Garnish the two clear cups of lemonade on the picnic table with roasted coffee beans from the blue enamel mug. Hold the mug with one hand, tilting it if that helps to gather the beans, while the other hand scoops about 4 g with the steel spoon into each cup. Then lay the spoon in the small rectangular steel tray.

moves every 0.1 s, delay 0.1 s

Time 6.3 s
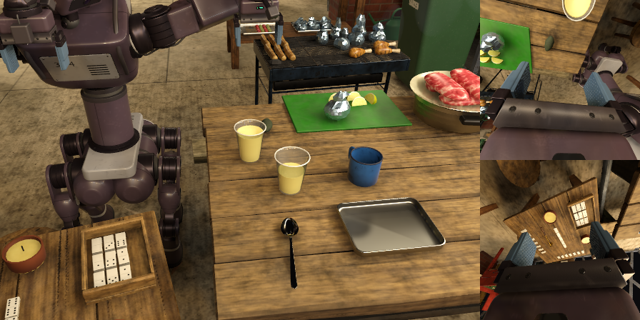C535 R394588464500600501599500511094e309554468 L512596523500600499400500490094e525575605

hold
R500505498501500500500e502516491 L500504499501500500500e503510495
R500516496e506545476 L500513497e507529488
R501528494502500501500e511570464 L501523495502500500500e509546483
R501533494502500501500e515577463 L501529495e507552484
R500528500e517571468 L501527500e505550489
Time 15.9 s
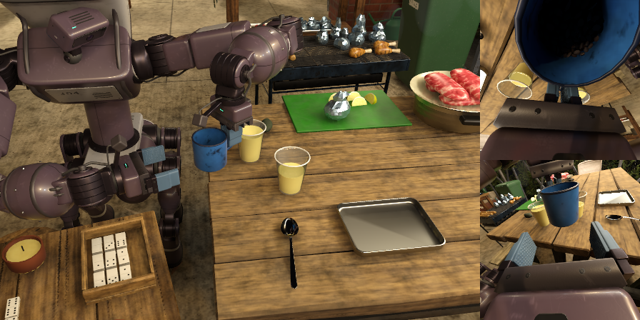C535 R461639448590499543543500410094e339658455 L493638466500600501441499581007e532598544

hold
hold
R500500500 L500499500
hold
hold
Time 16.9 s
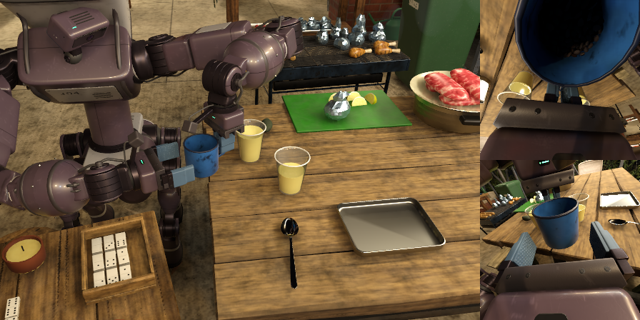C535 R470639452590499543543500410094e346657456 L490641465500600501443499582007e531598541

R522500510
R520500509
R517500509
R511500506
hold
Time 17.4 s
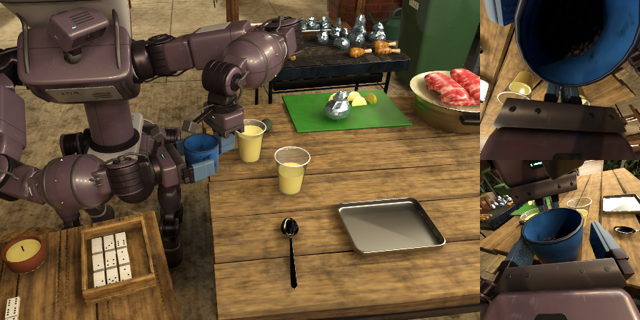C535 R480639457590499543543500410094e356655459 L491641465500600501443499582007e531598542

hold
R500500500500500500460
R500500500500500500460
R500500500500500500460
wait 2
R500500499500500500460
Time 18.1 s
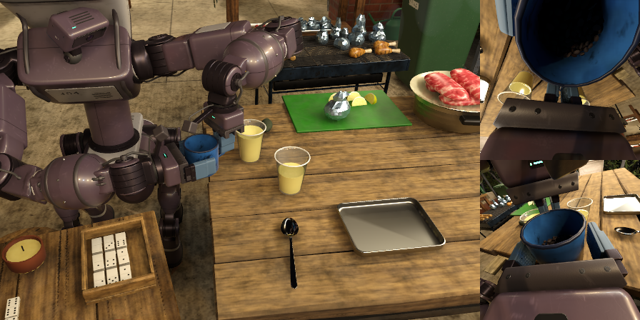C535 R481639457590499543543500410078e357655459 L491640465500600501443500582007e531598541

R500500498500501501490
R500500498500501501490
R501500498500501500490
R501500498
hold
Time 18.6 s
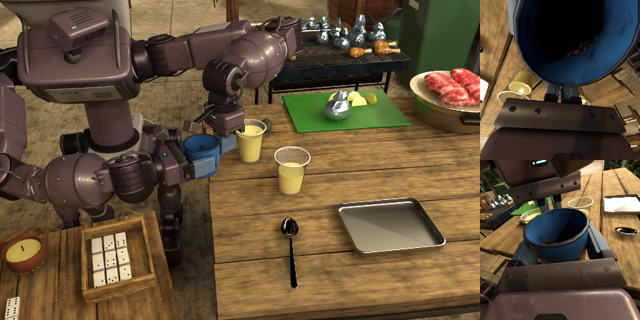C535 R480639457590499543543500410077e357655459 L491640465500600500442500582007e531598542

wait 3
L499500501500502500532
hold
hold
L499500501
hold
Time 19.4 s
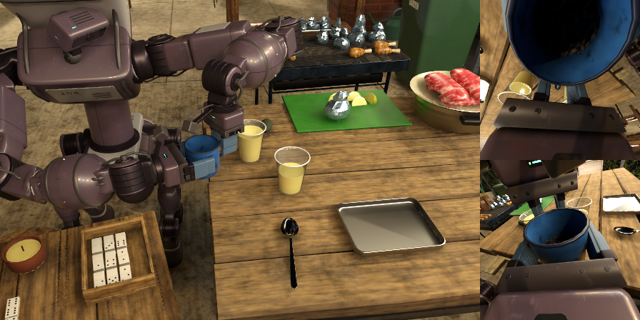C535 R481639457590499543543500410077e357655459 L490640465500600501444500583035e531598542

hold
L500491500
L500474500
L503466495499498501500
L507473488498494501500
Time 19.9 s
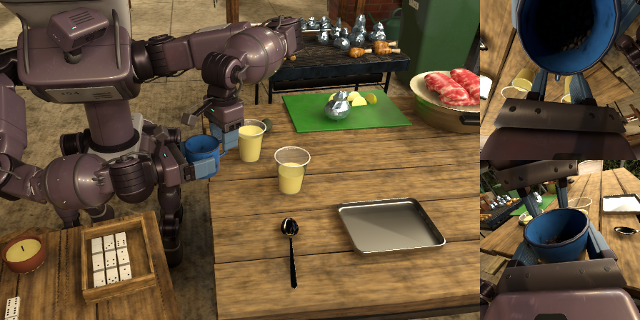C535 R481639457590499543543500410077e357655459 L491634465500600500444500583039e531598541

R489501506500498500500 L515491477497489502500
R469503516500496500500 L521507465495484503500
R451503524500494500500 L525518458494480504500
R444503528500493500500 L526521456493479504500
R456502523500494500500 L528522456492479503500
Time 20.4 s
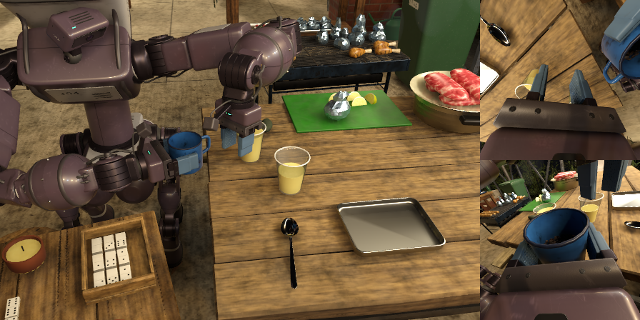C535 R467640463588499547547500412077e347658457 L500634450496600493425502567039e529597536

R476502513500496500500 L528522456492479503500
L529522455492479503500
R500500501 L529522455492479504500e491506476
L528522455492479504500e490509474
L528522456493479504500e488510472
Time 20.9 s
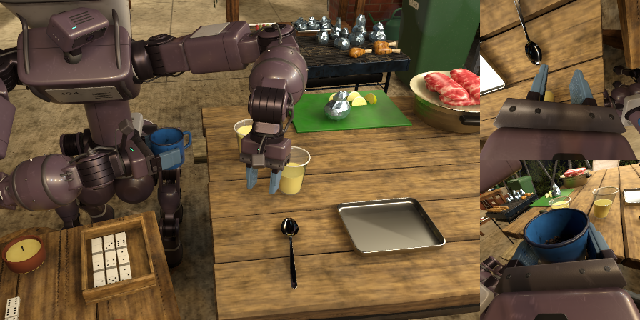C535 R459640468586499551551500414077e336661456 L514644428495597478407503536039e526598526

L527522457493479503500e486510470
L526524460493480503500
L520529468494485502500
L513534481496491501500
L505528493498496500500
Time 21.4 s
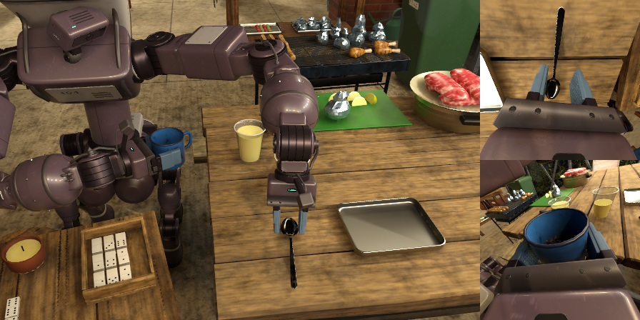C535 R459640468586499551551500414077e336661457 L526657410498595467400500506039e519604512

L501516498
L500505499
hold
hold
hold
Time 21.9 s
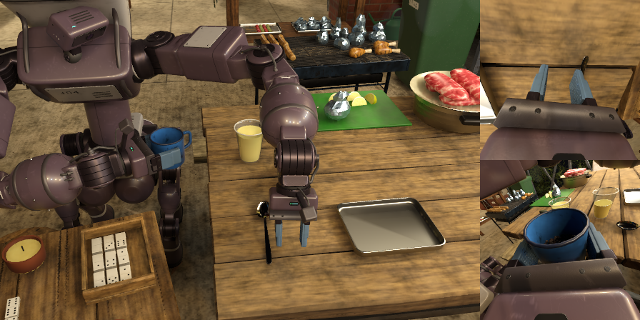C535 R459640468586499551551500414077e336661456 L527662409499594466400500504039e518606510

L494500505507499498500
L489501509514498495500
L485501511517497494500
L487501512518497494500
L487500512518497494500
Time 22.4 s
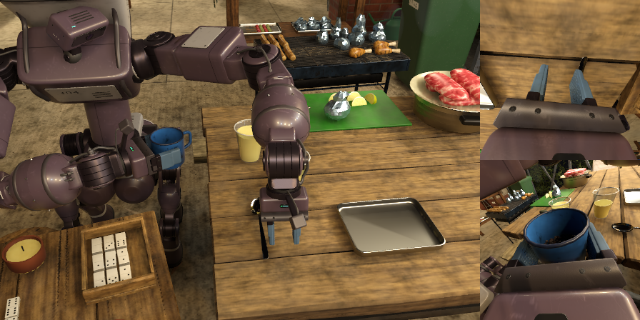C535 R459640468586499551551500414077e336661457 L523663412505598483400505501039e516605506

L486500512518497493500
L485500512517497493500
L487500512517497494492
L487501511516497494500
L489504509514497495500
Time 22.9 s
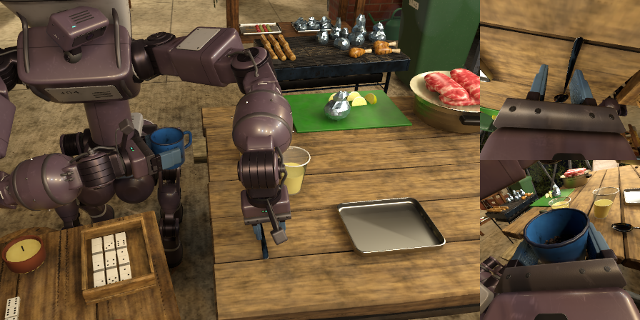C535 R459640468586499551551500414077e336661457 L516663418516598513401516499039e509604498

L493510506510498497500
L497513503505499499500
L499514501
L500510500
L500509500
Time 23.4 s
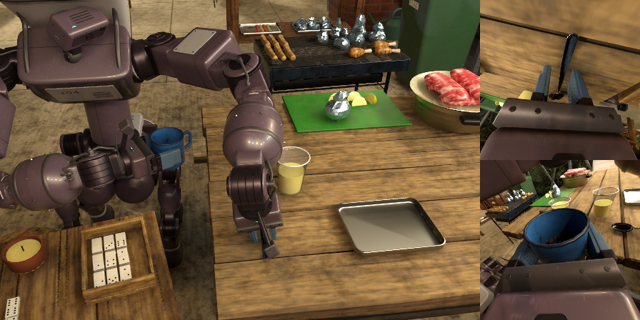C535 R459640468586499551551500414077e336661457 L513667420519595525402520499031e504606494

L500511500
L500512500
hold
hold
L500505501
L499500503501500499496
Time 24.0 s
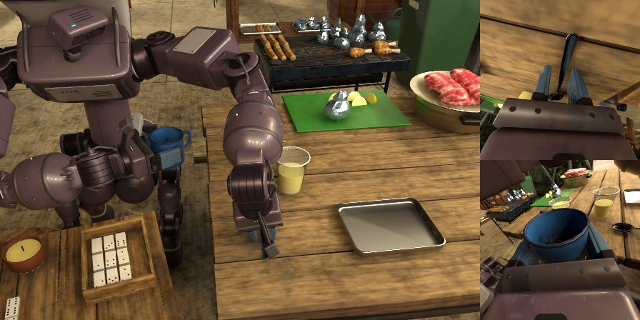C535 R459640469586499551551500414077e336661457 L513667420518595524402519498030e504607494

L497499508501499499500
L496499513501498499500
L498501511
L499502504
L499503500
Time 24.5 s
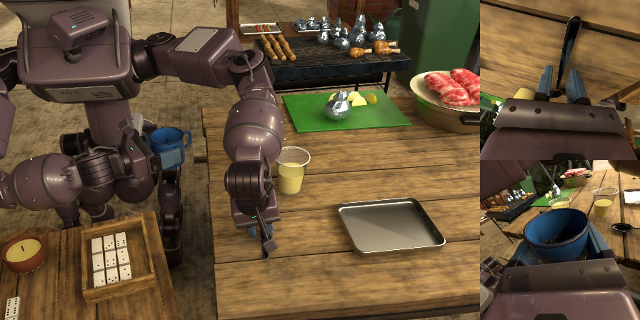C535 R459640468586500551551500414077e336661456 L512667424519595525402520497026e507605497

L500502500500500500474
hold
hold
hold
hold
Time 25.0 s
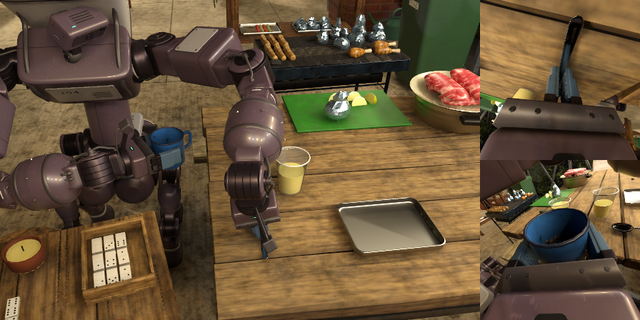C535 R459640468586499551551500414077e336661456 L512668424519595525402520497008e507605497

hold
R501501502504497503500 L500492500
R502501504508494507500 L499483501500499500500
R502500505511493509500 L498476503499497500500
R502500505511493509500 L496475505497495499500
R502501505511493509500 L495475508494492499500
R502501505511492509500 L493474511492490498500e517492523
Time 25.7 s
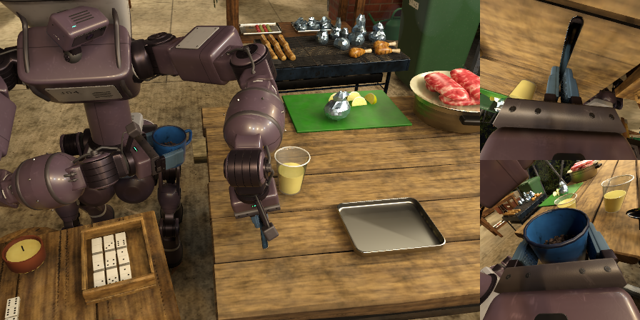C535 R459640470581501559558517420077e339659456 L511660425519595524402521493008e509602499

R502500506511492508500 L491473515490487498500e519492526
R502500505511492508500 L489473517489486498500
R502501505511493509500 L489473517488485498500
R502500505511493509500 L490473518488484498500
R502500506511492509500e510493500 L490473518488484498500
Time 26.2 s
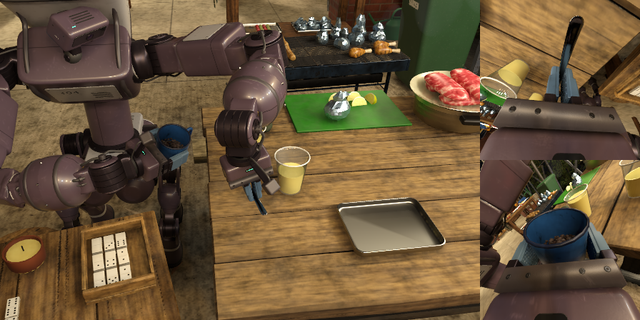C535 R461641472572500569563540434077e344656456 L507646432518598510407520468008e518597511

R503501504511492508500 L490473518488484498500
R502500504510493508500 L489472517488484497500
R502501505510493509500 L489472517488484497500
R502500505511493509500 L490473517488484498500
R502500505511492509500 L490473518488485498500
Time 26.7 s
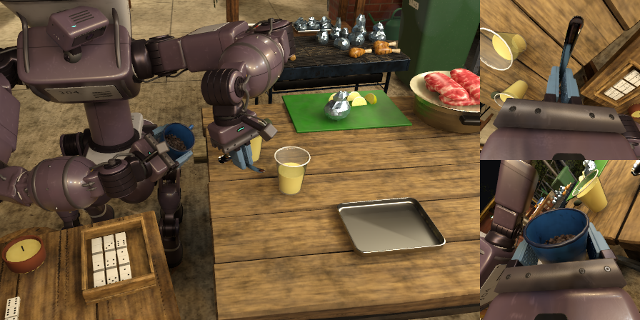C535 R462641475563497578563560451077e349654456 L501633441522597494421514440008e524594523

R502500505511492508500 L490474518489485498500
R502499504511493508500 L489477517490486498500
R502500505511493509500 L489485516492489498500
R502500505510493508500 L487492514494492499500
R502500503506495505500 L486501513496495499500
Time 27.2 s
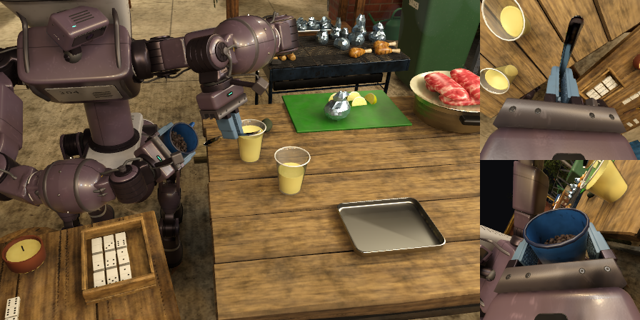C535 R463641477553490584558577473077e354654458 L496621449527594482438503421008e527593531

L487506511
L491506507
hold
hold
hold
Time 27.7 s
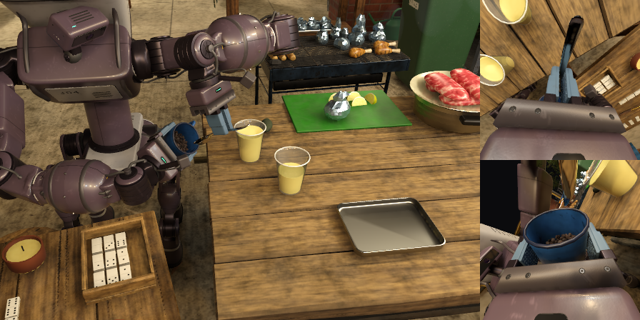C535 R463641478550487586555581479077e356653459 L491622454529594480442500419008e527593532

hold
hold
hold
hold
hold
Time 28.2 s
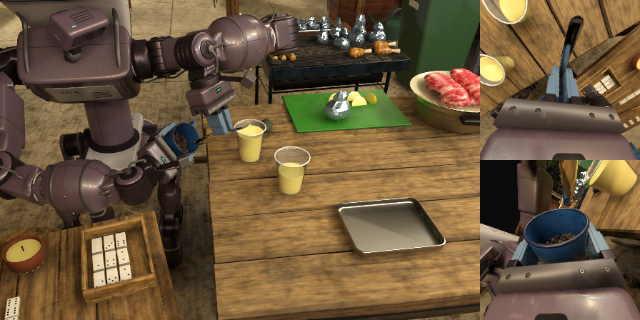C535 R463641478550488586556581479077e356654459 L491622454529594480442501419008e527593532

L493504504495503501500
L486509508491506502500
L482513513491505500500
L482514513494502498500
L482515512497500497500
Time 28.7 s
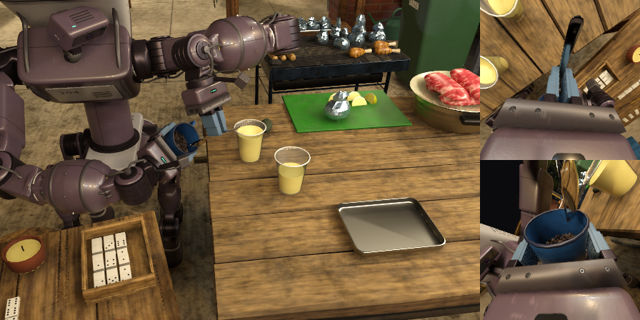C535 R463641478550488586556581479077e356654459 L487625457527592470438493422008e529595536

L484513511499500498500
L486511510
L488509508
L491507507500500500500
L493505505
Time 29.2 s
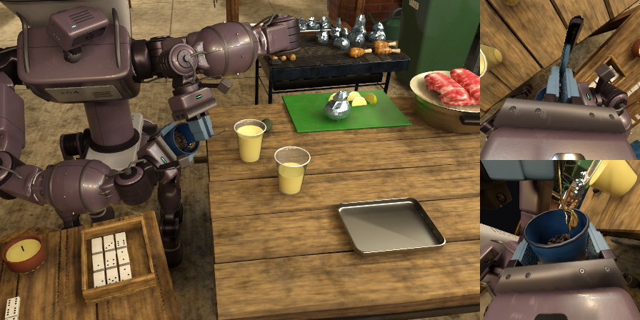C535 R463641478550488586556581479077e356654459 L479631462529590467437493423008e529595536

L497505503503500504500
L500506500506500508500
L503507499508500513500
L503507500510500515500
L503507501511500516500
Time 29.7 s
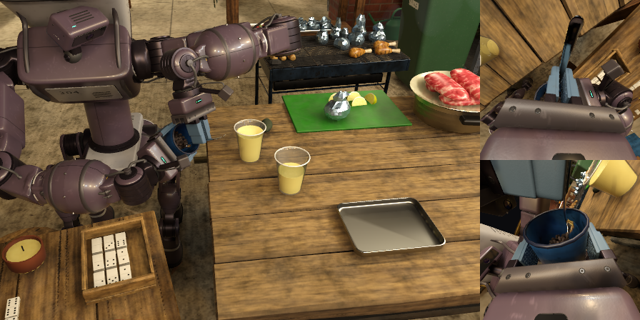C535 R463641478550487586556581479077e356654459 L478634463521594473438492422008e529595536

L502508501511500516500
L500508501511500516500
L499507501510500515500
L499502501507500509500
L499496500
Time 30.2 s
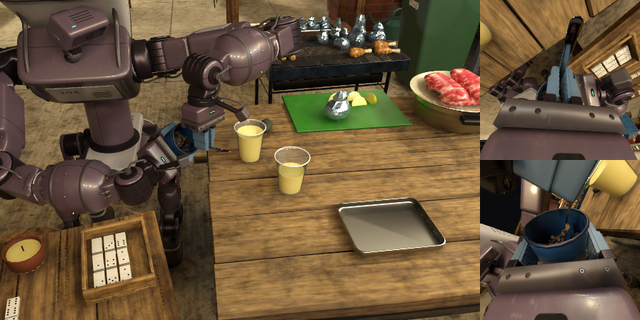C535 R463641478550487586556581479077e356654459 L478638463494599492440490420008e530597538

L501492499
L503492497501500501500
L505499496504500506500
L504506495508500511500
L503512495511500516500
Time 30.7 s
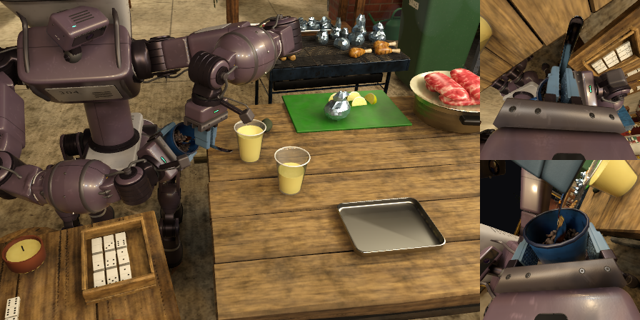C535 R463641478550488586556581479077e356653459 L479636463488599496441490420008e530596538

L503512495511500516500
L507508493508500511500
L514502490
L520499486
L524498483
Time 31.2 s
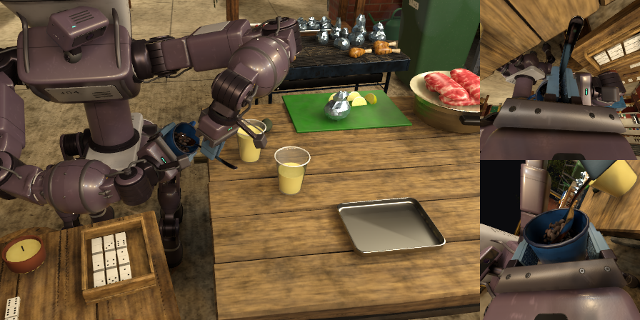C535 R463641478550487586556581479077e356654459 L483640459469594511443490419008e529597535

L525498482
L524498483
L520499486e497502492
L515499490e498502494
L508500494e499502497
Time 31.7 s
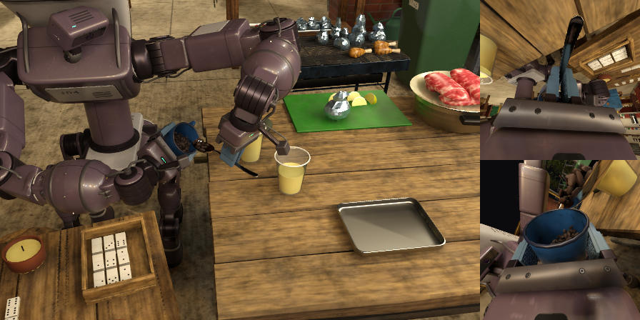C535 R463641478550487586556581479077e356654459 L494639451469594511443490419008e527596531

hold
hold
hold
L500501500500500501500
hold
